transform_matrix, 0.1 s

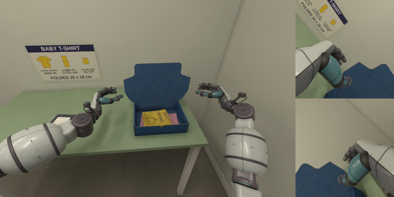R 866 -383 985, 55 83 -5, 83 -55 2, 55, tips 21 20 153, 30 96 154, 6 96 155. L 871 118 980, 54 -84 -2, -84 -54 -4, 56, tips 21 -20 153, 30 -96 154, 6 -96 154. Base. Head -5 35. Camera 232 -8 1381, 82 -7 -57, -9 -100 0
right matrix: 0.014 0.832 0.555 0.866 0.053 -0.555 0.830 -0.383 0.998 0.018 -0.052 0.985; gripper: 0.055; thumb: 0.021 0.020 0.153; index: 0.030 0.096 0.154; middle: 0.006 0.096 0.155
left matrix: -0.020 -0.839 0.544 0.871 -0.043 -0.543 -0.838 0.118 0.999 -0.040 -0.025 0.980; gripper: 0.056; thumb: 0.021 -0.020 0.153; index: 0.030 -0.096 0.154; middle: 0.006 -0.096 0.154
base: 0.000 0.000 0.000
head: -0.088 0.609

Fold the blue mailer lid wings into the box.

right matrix: 0.002 0.814 0.581 0.887 0.008 -0.581 0.814 -0.370 1.000 0.003 -0.008 0.984; index: 0.030 0.096 0.155
left matrix: 0.000 -0.823 0.568 0.891 -0.007 -0.568 -0.823 0.095 1.000 -0.004 -0.006 0.980
